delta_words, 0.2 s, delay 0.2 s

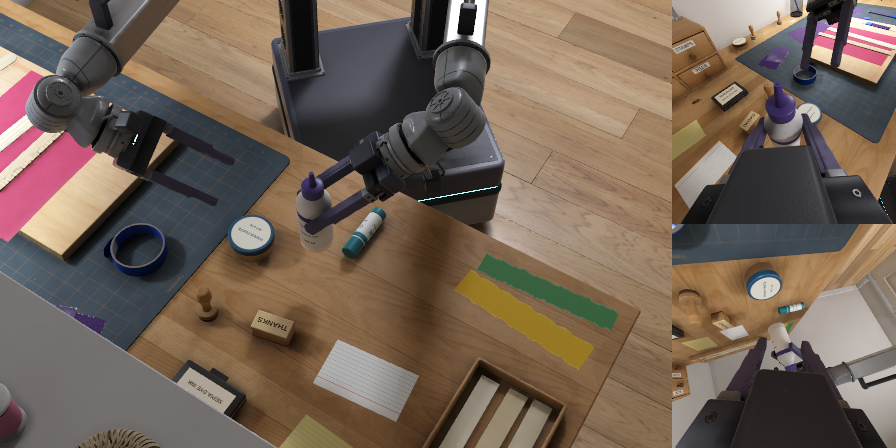R -182 960 765, 83 54 -10, 37 -42 83, 50. L -50 970 718, -79 59 -17, -21 0 98, 47. Camera 1116, -1 81 58, 100 2 0

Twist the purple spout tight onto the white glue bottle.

R down 47 near 1 L right 1 down 45 tipleft 1 close 10
